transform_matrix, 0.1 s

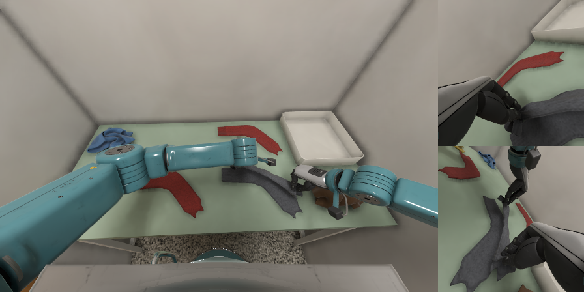R 358 -269 865, 0 0 -100, 85 53 0, 0, tips 14 40 125, 24 48 125, 4 50 126. L 472 -76 868, 0 0 -100, -100 -2 0, 0, tips 15 -38 125, 25 -48 125, 3 -47 125. Base. Head 0 52. Camera 133 0 1387, 61 0 -79, 0 -100 0
right matrix: -0.529 0.849 -0.001 0.358 0.849 0.529 0.000 -0.269 0.000 -0.001 -1.000 0.865; gripper: 0.000; thumb: 0.014 0.040 0.125; index: 0.024 0.048 0.125; middle: 0.004 0.050 0.126
left matrix: 0.020 -1.000 0.002 0.472 -1.000 -0.020 0.001 -0.076 0.000 -0.002 -1.000 0.868; gripper: 0.000; thumb: 0.015 -0.038 0.125; index: 0.025 -0.048 0.125; middle: 0.003 -0.047 0.125
base: 0.000 0.000 0.000
head: 0.000 0.908

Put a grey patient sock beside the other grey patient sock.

right matrix: -0.529 0.849 -0.002 0.349 0.849 0.529 0.000 -0.263 0.001 -0.002 -1.000 0.855; gripper: 0.001; thumb: 0.018 0.063 0.116; index: 0.020 0.036 0.120; middle: 0.005 0.041 0.122
left matrix: 0.021 -1.000 0.000 0.463 -1.000 -0.021 0.001 -0.071 -0.001 0.000 -1.000 0.857; thumb: 0.018 -0.061 0.116; index: 0.019 -0.034 0.119; middle: 0.004 -0.042 0.122
